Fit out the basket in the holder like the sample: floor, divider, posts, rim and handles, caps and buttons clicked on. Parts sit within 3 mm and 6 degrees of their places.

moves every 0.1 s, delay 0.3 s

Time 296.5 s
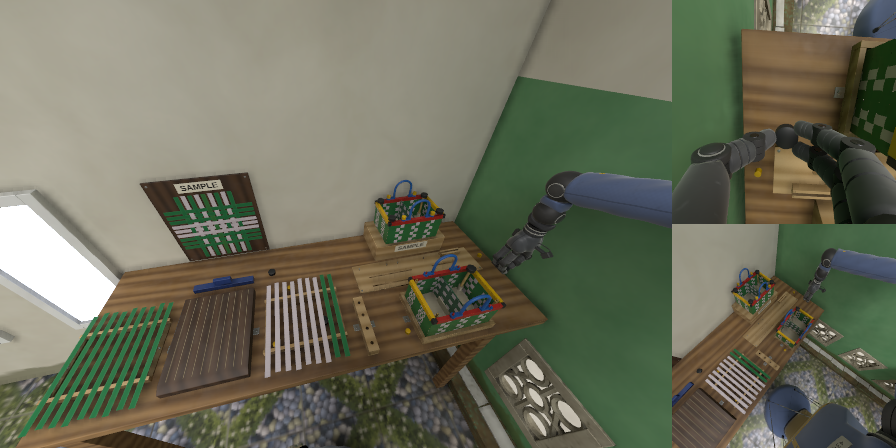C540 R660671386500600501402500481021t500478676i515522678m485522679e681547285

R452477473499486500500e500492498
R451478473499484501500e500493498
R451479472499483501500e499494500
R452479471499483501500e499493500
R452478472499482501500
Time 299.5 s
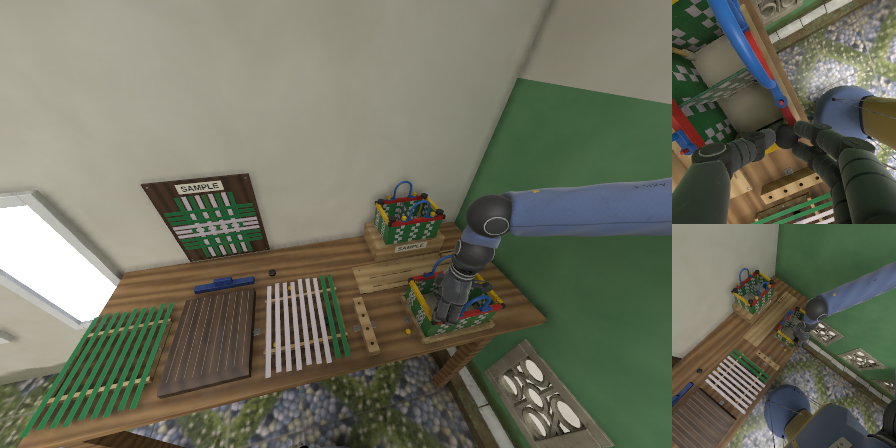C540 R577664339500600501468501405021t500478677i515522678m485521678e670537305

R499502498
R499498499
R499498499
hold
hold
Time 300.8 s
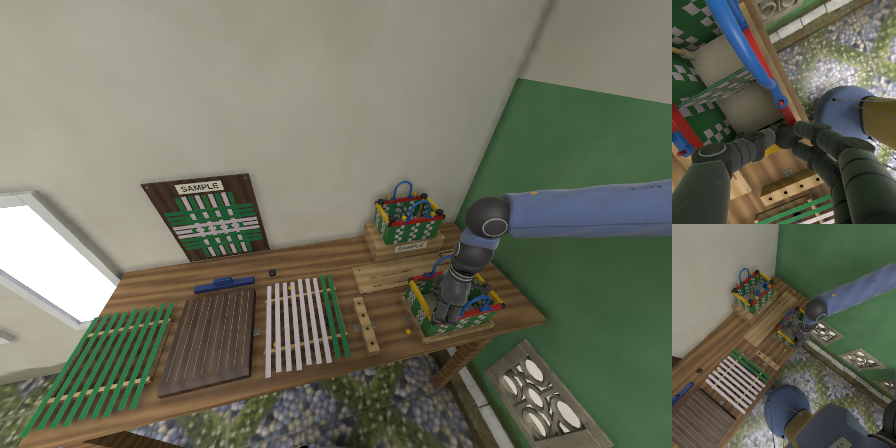C540 R577665339500600501468501405021t500478677i515521678m485521678e670538305

hold
hold
hold
hold
R498499499
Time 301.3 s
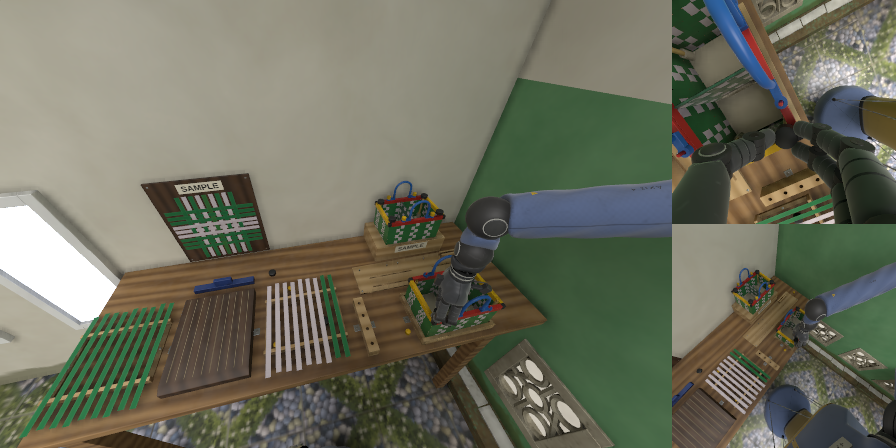C540 R577665339500600501468500405021t500478677i515521678m485521678e670538305

R498500499
R498501499
R498502498
hold
R499500498
R499499499t500513495m500491497
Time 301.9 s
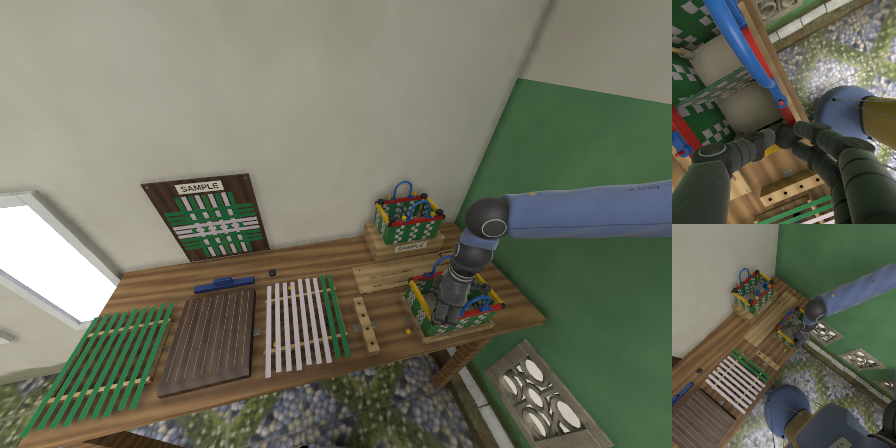C540 R577665339500600501468500405021t500478677i515521678m485521678e669539305

hold
hold
hold
hold
R498499500
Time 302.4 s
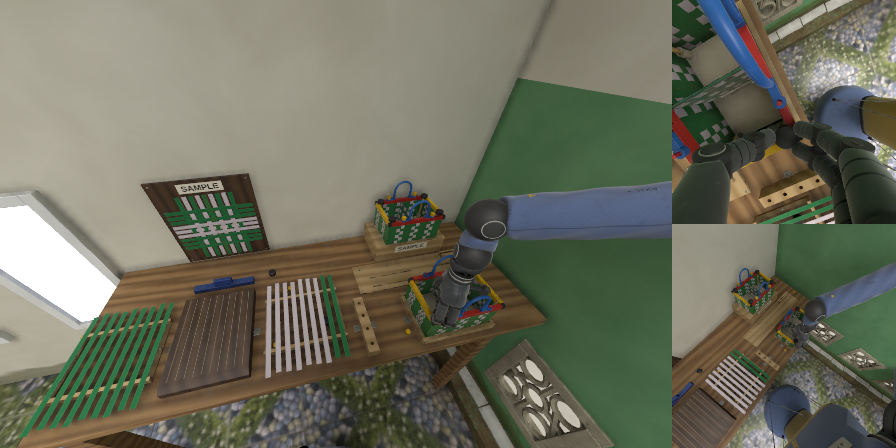C540 R577666339500600501468500405021t500478677i515522678m485521678e669539305

hold
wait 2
Rt500507498i500495499m500494499
Rt500501500i500499500m500499500
Rt500499500i500501500m500501500
Rt500497500i500502500m500502500
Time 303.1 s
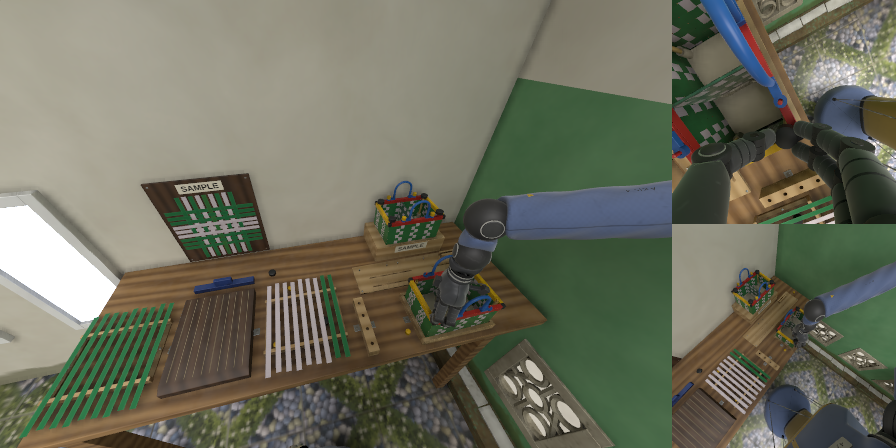C540 R577666339500600501468501405021t500478677i515522678m485521678e669539306

Rt500497499i500504499m500504499
Rt500497500
Rt500497500i500503500
Ri500501500m500501500
hold
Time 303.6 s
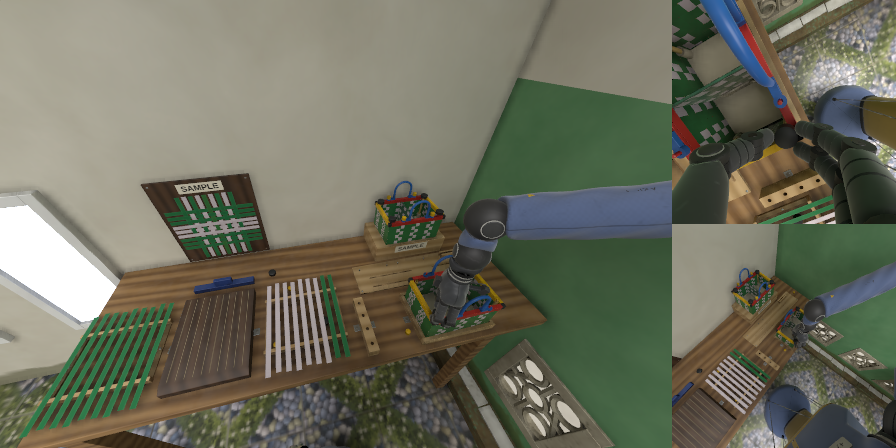C540 R577666339500600501468501405028t500474677i515525678m485525678e669539305

hold
R499494498
R499486498
R497482494
R493488485t500500499
R491496479499500499500
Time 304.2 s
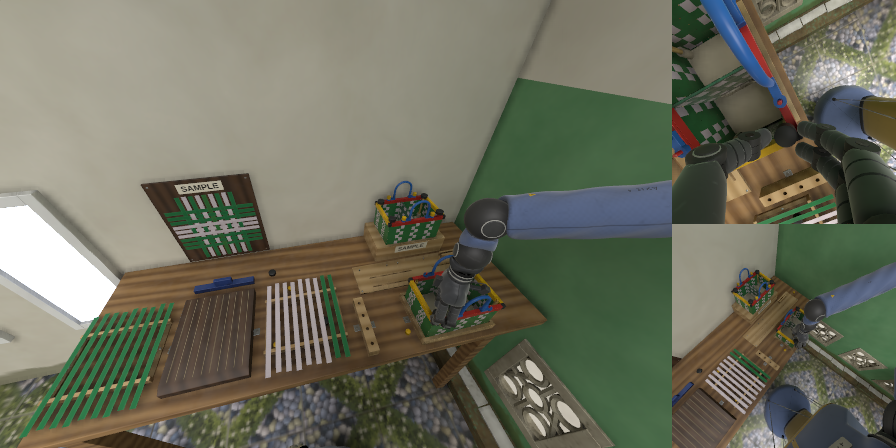C540 R577665339500600501468501405032t500472677i515526678m485526678e669539305

R492501481
R495504488e502502499
R498506495500500500500
R499506499
R500506500
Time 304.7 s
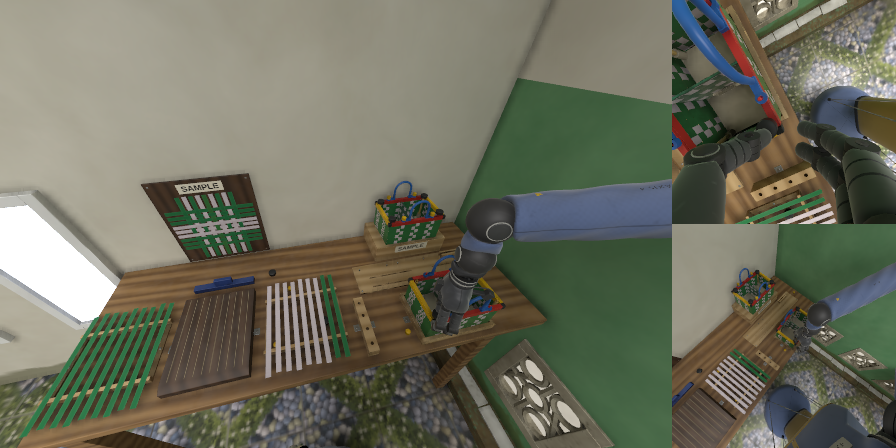C540 R574662332501600500468500405032t500472676i515526678m485526678e669537306

R500507500t500499501
R500509500t500497502
R500510499
Rt500494503
R500507498t500492504
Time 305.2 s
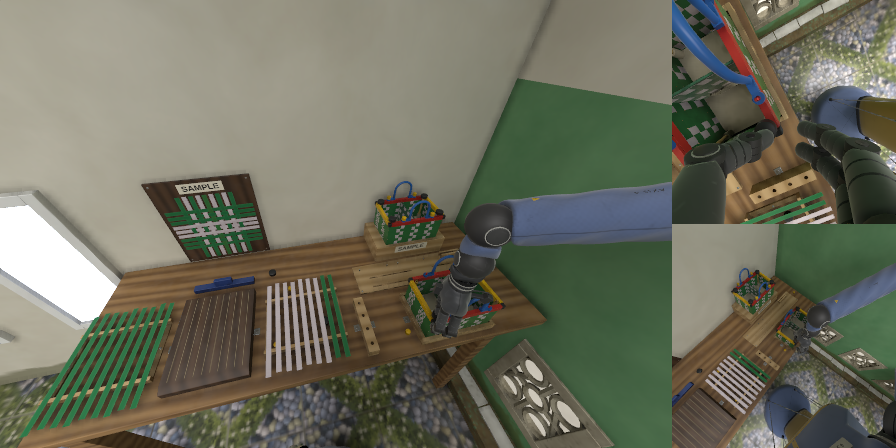C540 R574664332501600501468502405028t500476674i515526678m485526678e669538306

R500503497t500491505
R499498497t500490505
R499495497t500491504
R498495497t500494502
R498496497
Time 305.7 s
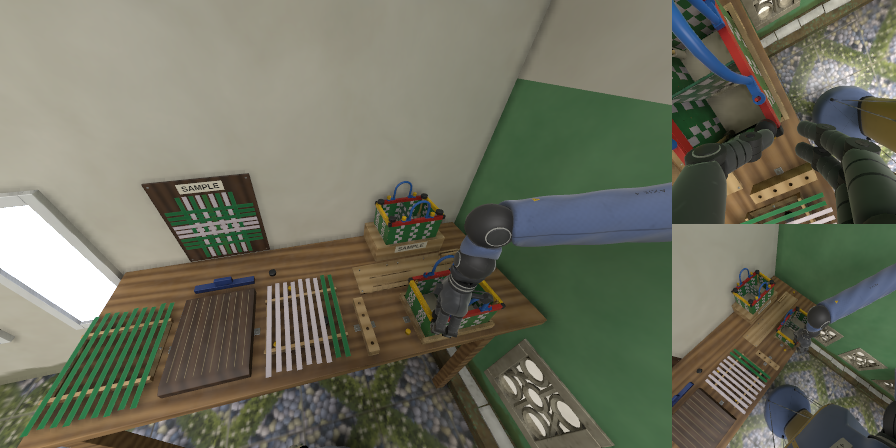C540 R574663332501600502468502405030t500474676i515526678m485526678e669539306

Rt500502499
Rt500505498
hold
R499498499t500508498i500496500m500496500
R499497499
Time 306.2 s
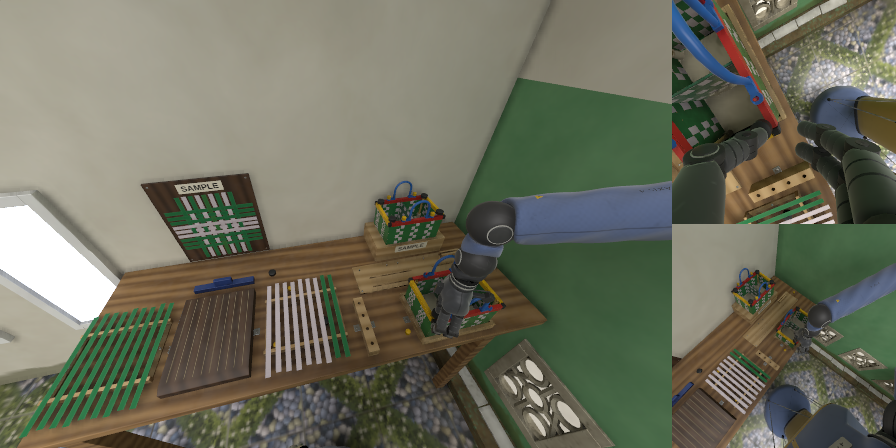C540 R574662331500600500468500405036t500467678i515526678m485526678e669538305

R499491500500501500500m500496500
R500481501500503500500i500499500m500499500e505489490
R506473507500505500500t500505498i500497499m500497499
R516471518500509500500t500501500i500500501m500499500
R526475529500512499500t500504499i500497499m500496499
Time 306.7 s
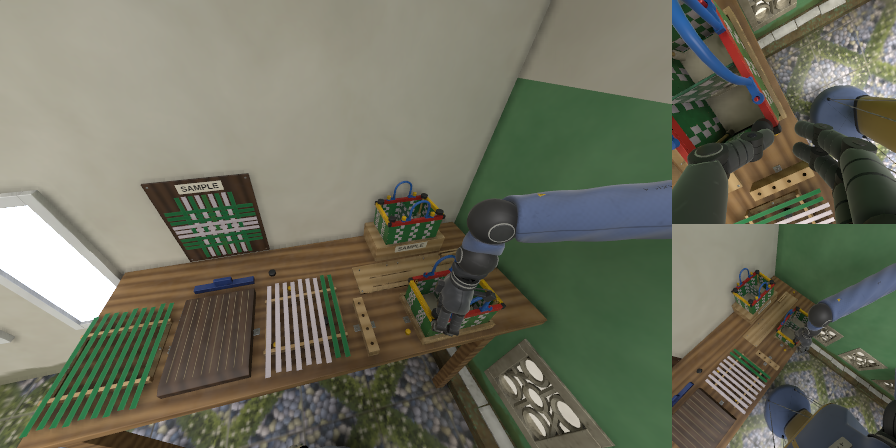C540 R574658331500600500466500406024t500476676i515523678m485522678e669535304

R532485537500515499500t500507498i500494498m500494498
R536492541500516499500t500500501i500499500m500500501e511502482
R536496542500516500500t500497501i500502501m500502501e509503485
R537497542501517499500i500503502e506503490
R536497541501518499500t500497501i500502501e503501494
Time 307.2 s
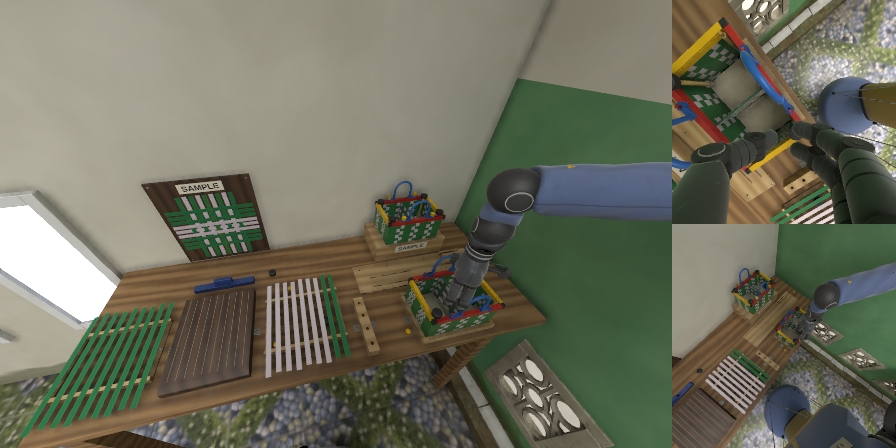C540 R588649347500600500446500416013t500482674i515518676m485518676e675532294

R537497542501518499500
R536497542501518499500
R537497541501519499500
R537497541501519499500
R537497542501519499500e495500510
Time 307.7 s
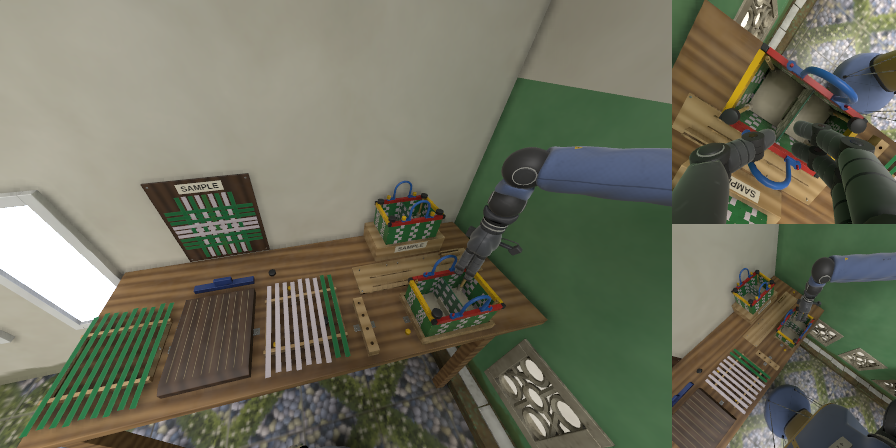C540 R606648367499600499425499434021t500477676i515521678m485521678e676532291

R536498542501520499500e492498514
R536498541501520499500
R536498542501519498500
R537497542501519498500
R536497542501520499500
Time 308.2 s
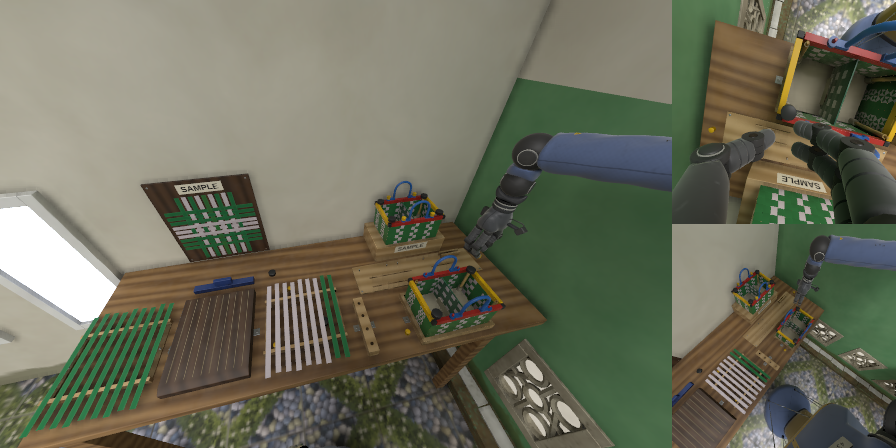C540 R628647391499600499405499468022t500477677i515521678m485521678e673533297

R536498541501520499500e484503525
R536500541501519499500e480504530
R536504540501519498500e478508532
R536513539501519498500e476515534
R532523534501518498500e476521533
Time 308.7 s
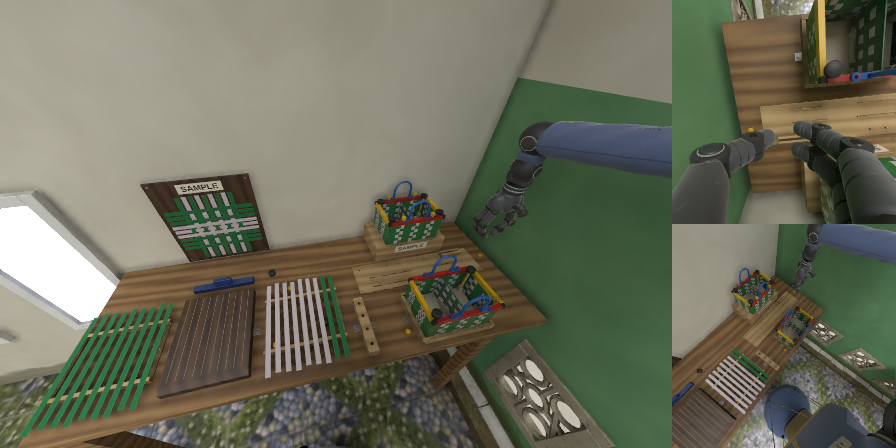C540 R646647410499600499400499500022t500477677i515521678m485521678e667534306

R527536526501518499500e479529529
R521546517501517499500e482536525
R515552508501517498500e488538518
R509553503501516498500e489540515
R507552502501515499500e488539513
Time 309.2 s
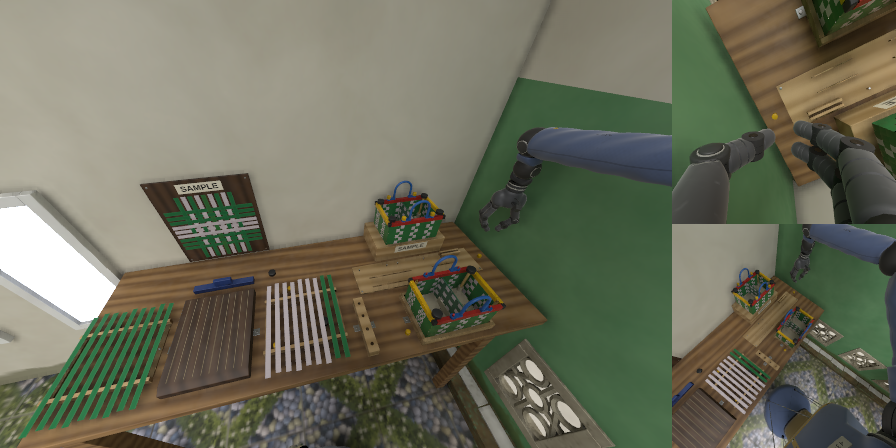C540 R665661428499600499406499535022t500477677i515521678m485521678e655544324

R506548502501513499500e485538514
R506539501501510499500e486534512
R505530500501508500500e486527510
R502525499501506500500
R501515499501504499500
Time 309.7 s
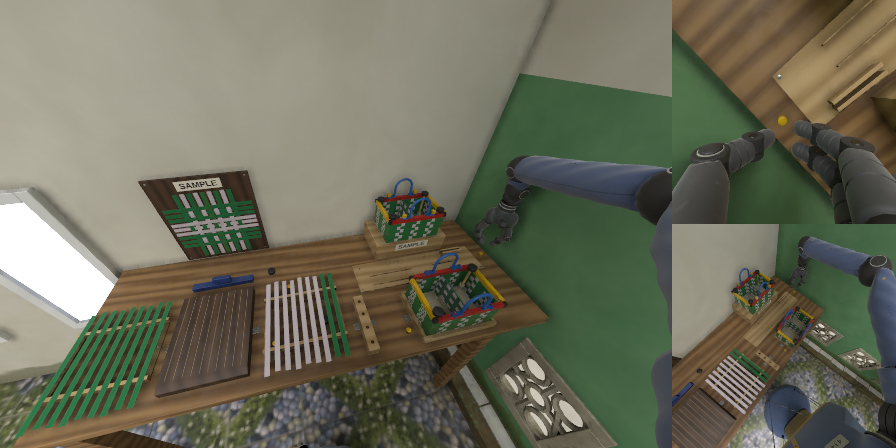C540 R670683430500600499417500556022t500477677i515521678m485521678e651557329

hold
R499499499
hold
hold
hold
